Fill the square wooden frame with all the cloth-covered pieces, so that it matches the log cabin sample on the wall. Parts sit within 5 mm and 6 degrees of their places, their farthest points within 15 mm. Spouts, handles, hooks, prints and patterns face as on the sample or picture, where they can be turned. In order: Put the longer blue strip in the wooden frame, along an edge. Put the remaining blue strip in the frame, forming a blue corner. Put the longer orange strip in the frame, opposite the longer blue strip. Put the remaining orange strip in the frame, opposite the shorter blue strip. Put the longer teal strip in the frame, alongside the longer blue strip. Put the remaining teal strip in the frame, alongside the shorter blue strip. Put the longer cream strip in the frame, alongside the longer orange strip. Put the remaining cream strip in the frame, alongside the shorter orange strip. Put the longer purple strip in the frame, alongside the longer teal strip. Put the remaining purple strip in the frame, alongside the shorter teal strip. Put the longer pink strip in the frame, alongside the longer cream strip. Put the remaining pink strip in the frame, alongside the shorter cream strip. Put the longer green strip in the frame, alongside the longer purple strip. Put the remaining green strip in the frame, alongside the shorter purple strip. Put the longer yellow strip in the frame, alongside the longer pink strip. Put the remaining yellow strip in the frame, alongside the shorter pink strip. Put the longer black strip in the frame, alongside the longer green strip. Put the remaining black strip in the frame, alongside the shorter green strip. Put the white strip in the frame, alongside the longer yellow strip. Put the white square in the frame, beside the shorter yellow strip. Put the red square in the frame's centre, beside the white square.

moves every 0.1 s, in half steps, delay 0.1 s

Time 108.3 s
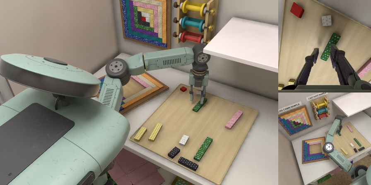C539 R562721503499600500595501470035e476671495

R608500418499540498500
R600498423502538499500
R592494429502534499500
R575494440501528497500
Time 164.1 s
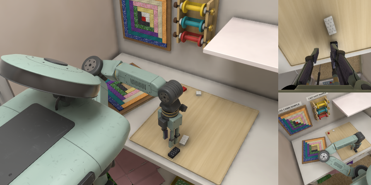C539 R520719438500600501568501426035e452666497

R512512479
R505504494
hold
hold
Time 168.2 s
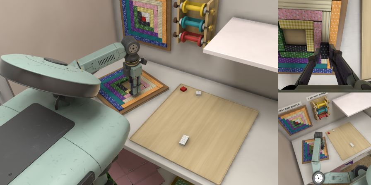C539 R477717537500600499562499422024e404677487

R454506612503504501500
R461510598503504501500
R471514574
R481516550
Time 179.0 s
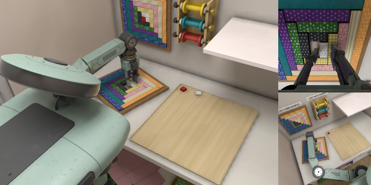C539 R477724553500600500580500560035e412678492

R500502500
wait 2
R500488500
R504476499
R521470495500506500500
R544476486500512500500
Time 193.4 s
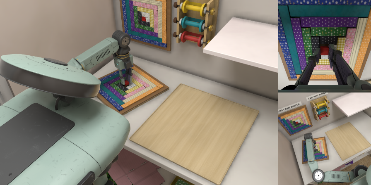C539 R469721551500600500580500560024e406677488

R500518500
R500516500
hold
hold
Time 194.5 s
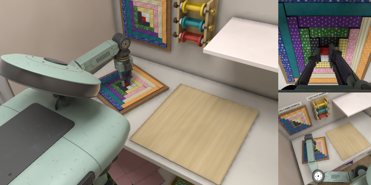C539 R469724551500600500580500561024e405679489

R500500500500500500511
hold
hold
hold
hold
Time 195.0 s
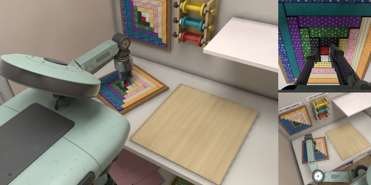C539 R469724551500600500580500560035e405679489

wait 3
R500490500
R500480500500500500540
R496482505500500500540
R489486512500500500540
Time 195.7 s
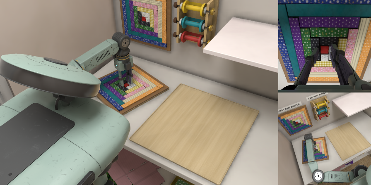C539 R469721551500600500580500561041e406678489

R485470520500500500540
R483442524500500500540
R483422524500500500540
R482420523500500500540
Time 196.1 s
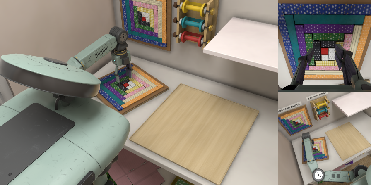C539 R466713555500600500580500560070e409673489

R483422521500500500540
R487430516500500500537
R492448510
R496468505
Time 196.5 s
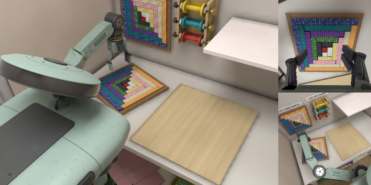C539 R463697559501600500580500561105e415666489

R498484504
hold
hold
hold
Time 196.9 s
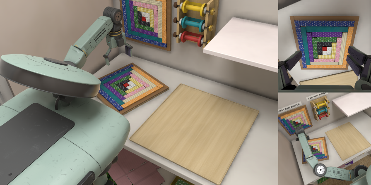C539 R462694560500600500580500561120e416665489

hold
hold
hold
hold
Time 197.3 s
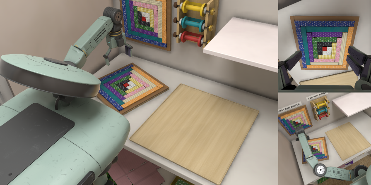C539 R462694560500600500580500561120e416665489

hold
hold
hold
hold
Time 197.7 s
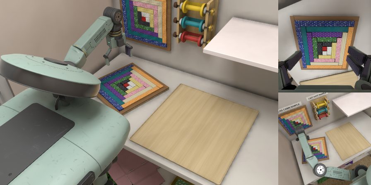C539 R462694560500600500580500561120e416665489

done
